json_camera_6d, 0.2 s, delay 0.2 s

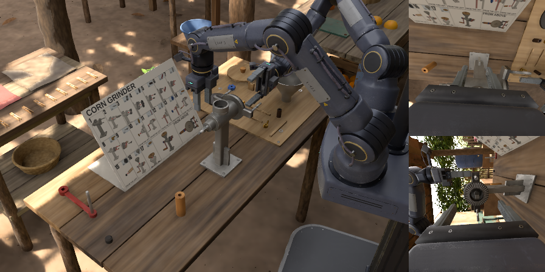R 159 -154 1493, -62 54 -57, 0 72 69, 99. L -6 -107 1400, 1 77 64, 62 -51 60, 43. Base. Camera 1856, -1 -77 -64
{"right": {"position": [0.159, -0.154, 1.493], "rotation": [-0.783, -0.427, 0.452, 0.003, 0.724, 0.690], "gripper": 0.099}, "left": {"position": [-0.006, -0.107, 1.400], "rotation": [-0.787, -0.392, 0.476, 0.617, -0.508, 0.601], "gripper": 0.043}, "base": [0.000, 0.000, 0.000]}

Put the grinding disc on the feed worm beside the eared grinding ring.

{"right": {"position": [0.155, -0.202, 1.547], "rotation": [-0.816, -0.555, 0.158, -0.066, 0.362, 0.930], "gripper": 0.042}, "left": {"position": [-0.006, -0.107, 1.400], "rotation": [-0.787, -0.392, 0.476, 0.617, -0.508, 0.601], "gripper": 0.043}, "base": [0.000, 0.000, 0.000]}
